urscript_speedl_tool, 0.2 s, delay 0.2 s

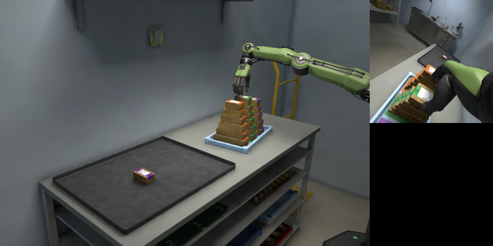R 314 415 1652, 6 100 -6, -55 -1 -84, 64, tips 15 7 124, 21 86 125, 4 86 125, -13 86 122. Base. Camera 1438, 1 34 94, 100 -2 0

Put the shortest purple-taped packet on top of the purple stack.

speedl(in_tool([-0.009, 0.072, 0.000, 0.01, 0.17, 0.51]), a=5)
rq_move(84)
set_thumb([0.000, 0.000, 0.000])
set_index([0.000, 0.000, 0.000])
set_middle([0.000, 0.000, 0.000])
set_ring([0.000, 0.000, 0.000])
set_base([0.000, 0.000, 0.00])
